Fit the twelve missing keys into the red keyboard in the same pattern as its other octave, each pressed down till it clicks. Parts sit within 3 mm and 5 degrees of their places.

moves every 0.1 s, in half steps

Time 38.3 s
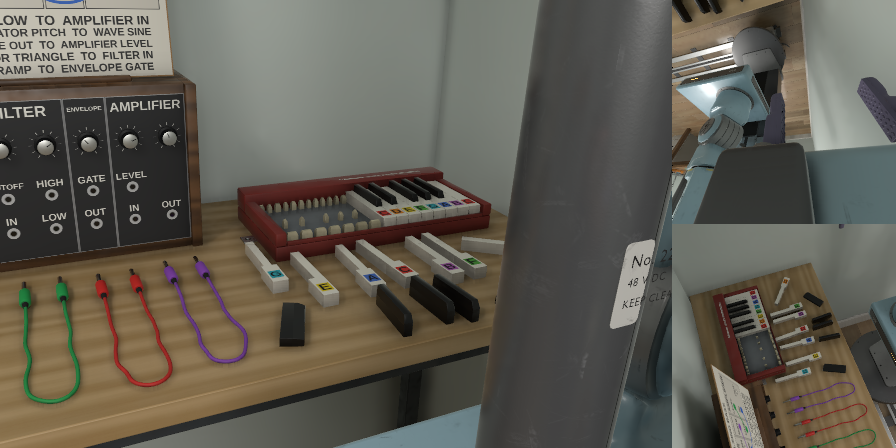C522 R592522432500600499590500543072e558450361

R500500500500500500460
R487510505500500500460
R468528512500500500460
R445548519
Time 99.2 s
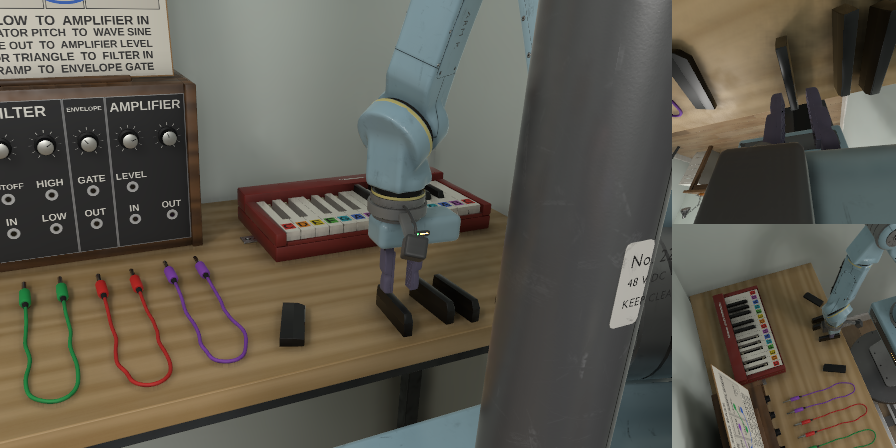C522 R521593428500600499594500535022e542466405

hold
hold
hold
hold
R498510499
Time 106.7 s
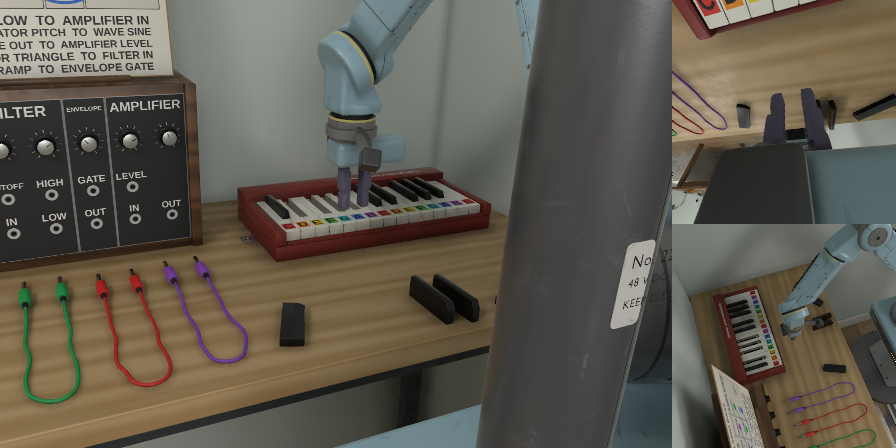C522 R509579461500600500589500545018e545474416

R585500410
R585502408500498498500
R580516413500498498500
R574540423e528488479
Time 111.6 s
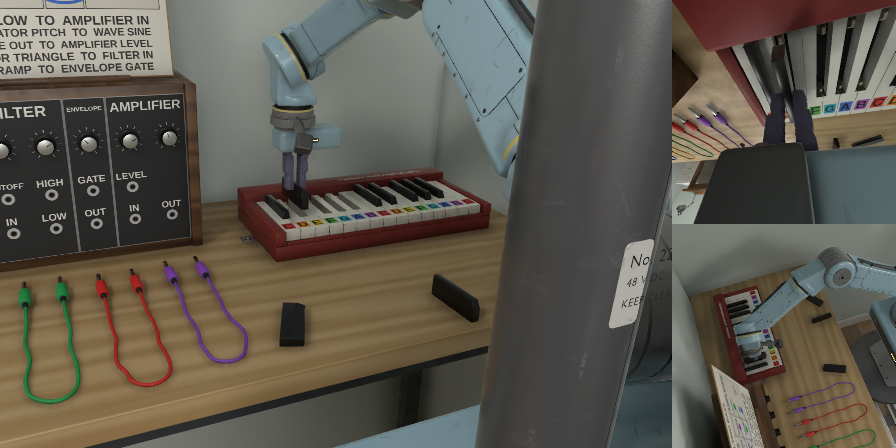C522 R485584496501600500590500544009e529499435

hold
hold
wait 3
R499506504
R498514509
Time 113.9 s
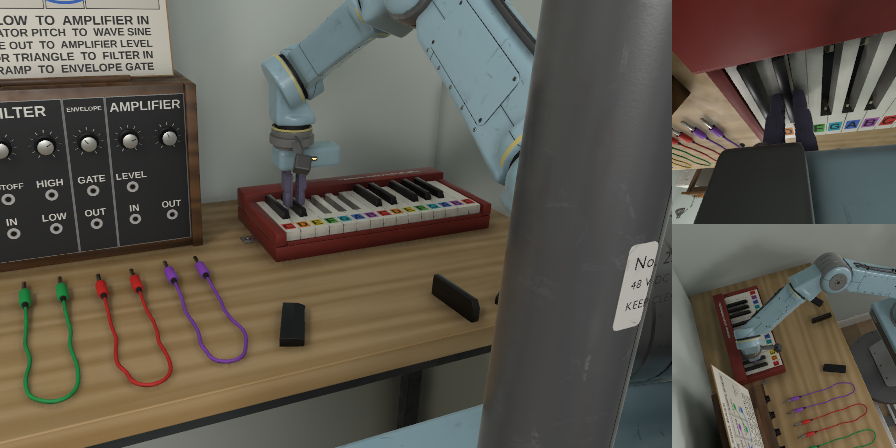C522 R485592497501600500590499544009e528504438

R500500502
hold
hold
R500500502500500500513
hold
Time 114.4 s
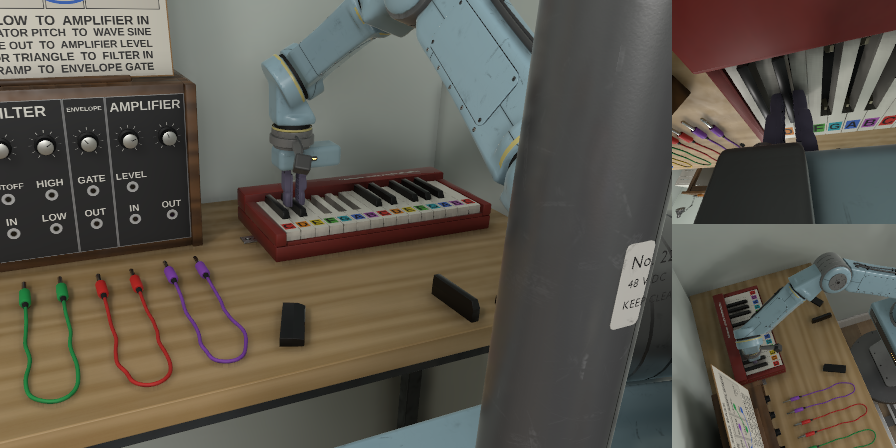C522 R485592497501600500590500545012e528504438

hold
hold
R502484500
R505456497
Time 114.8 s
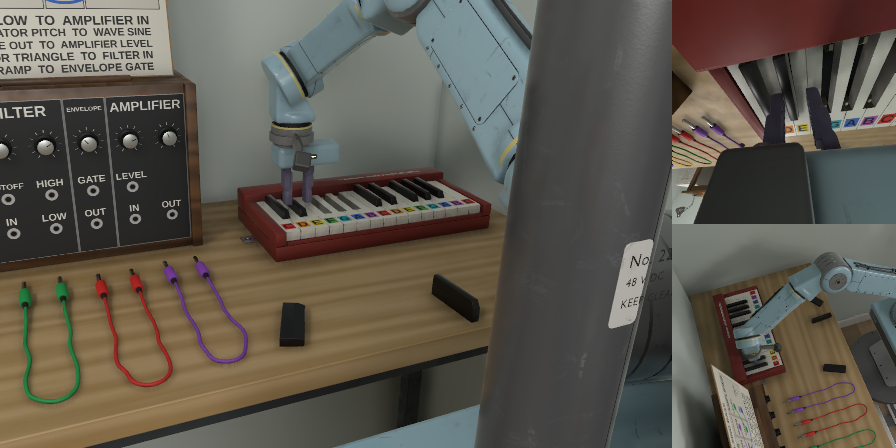C522 R485590497500600500590500545023e528504437

R523446478
R551466447e550432469
R574488423500498500500
R583496410
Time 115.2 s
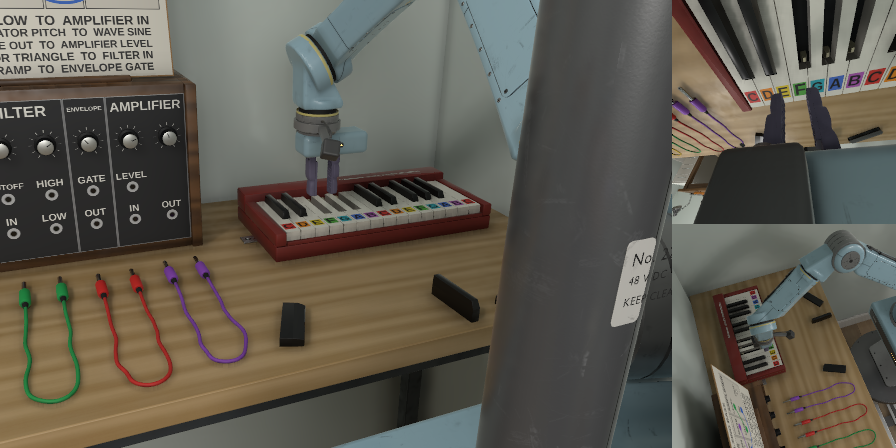C522 R497583484500600500589500545023e537490431

R584498406498496500500
R585500408
R589502407
R587500407500496498500
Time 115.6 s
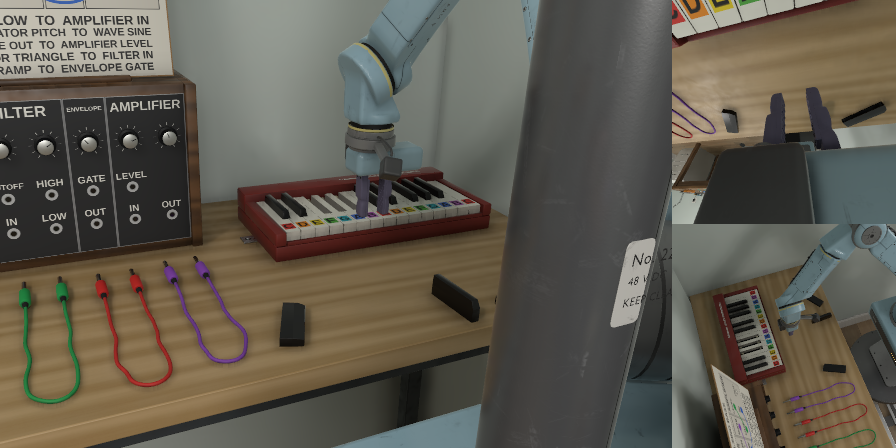C522 R516583464500600500588500547023e549476419

R585500408
R589500407500496500500e548458441
R587506409e547464446
R582516412498498500500e536474454
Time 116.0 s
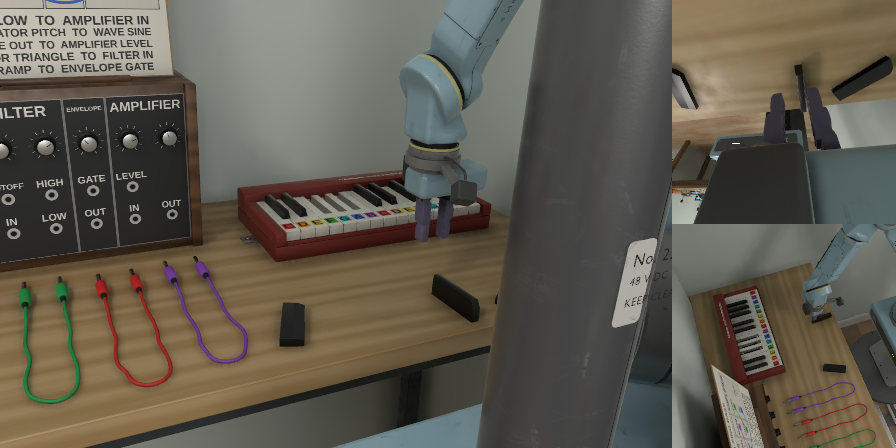C522 R534584444500600500587500549023e558466406

R563530429498498499500e520490479
R536546462
R510548491
R500530500
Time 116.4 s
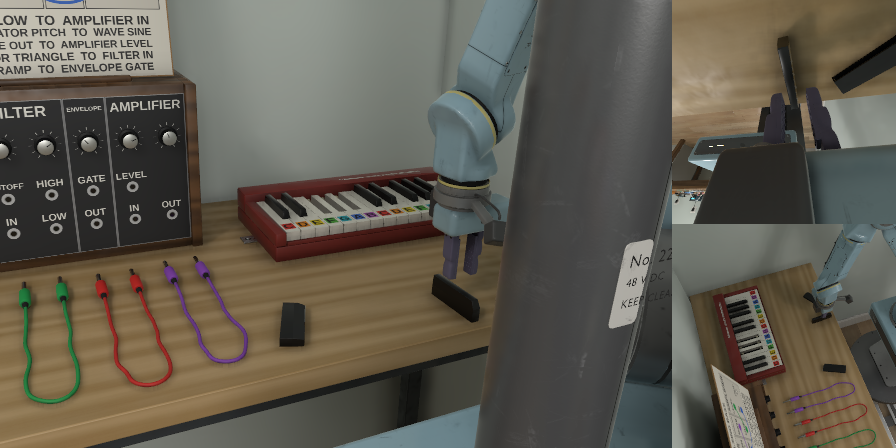C522 R541593437500600499587501550023e560467407

hold
hold
hold
hold
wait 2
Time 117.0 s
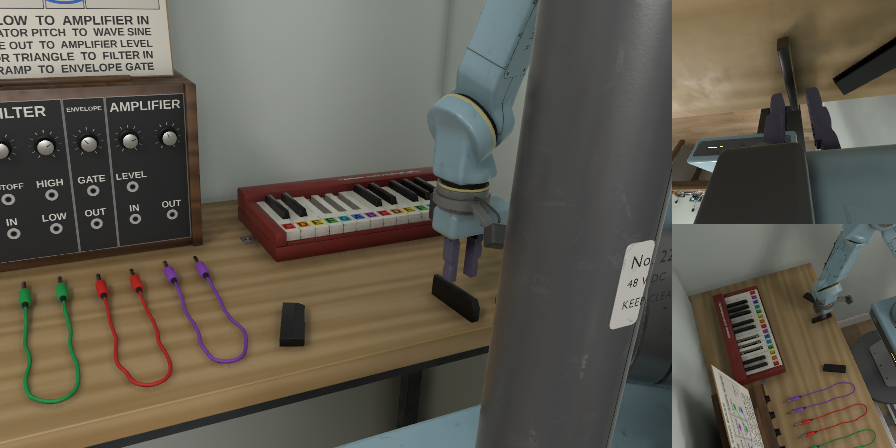C522 R541593437500600499587500549023e559468408

R500508500
R500518498500502500500
R502524500
R504524501
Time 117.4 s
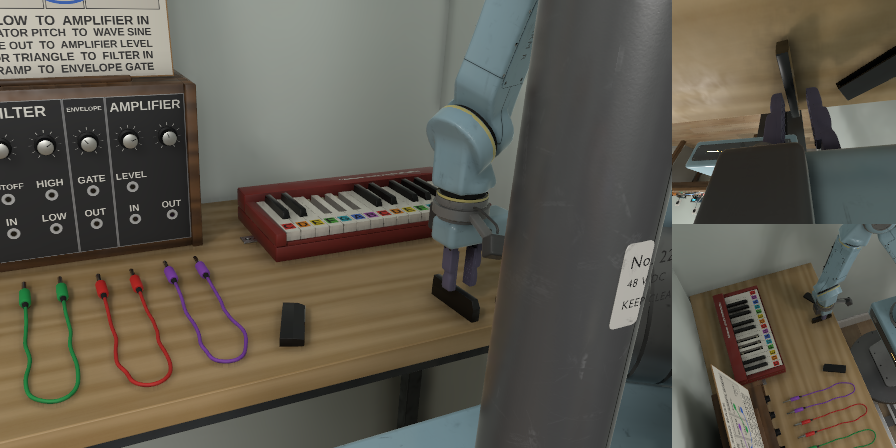C522 R541597437500600499587500549023e558469411

R502516501
hold
hold
hold
R500500500500500500477
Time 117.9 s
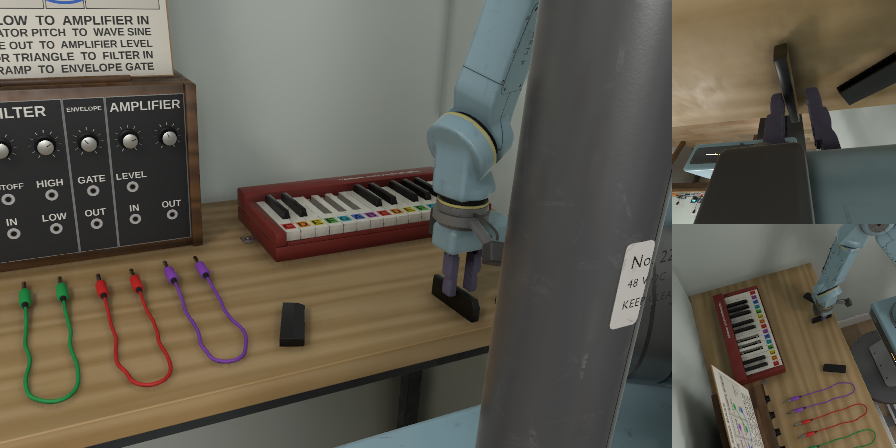C522 R541598437500600499587500549023e557471412

hold
hold
hold
hold
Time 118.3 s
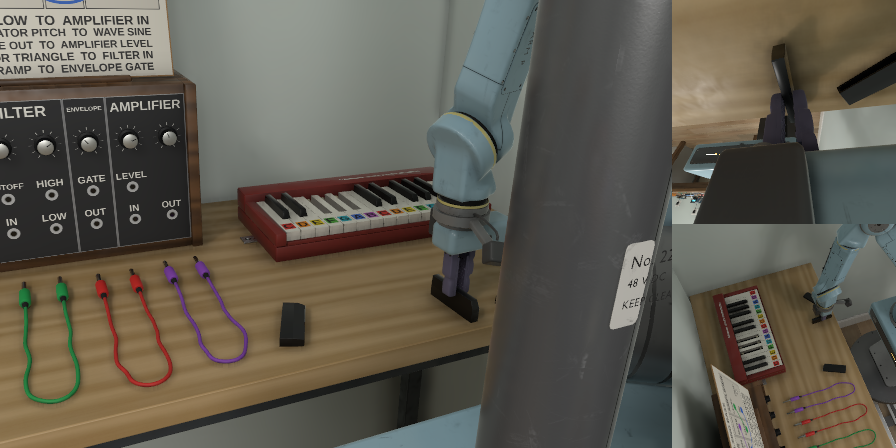C522 R541598437500600499587500549010e557471412

hold
R499486502
R498462507
R485442522
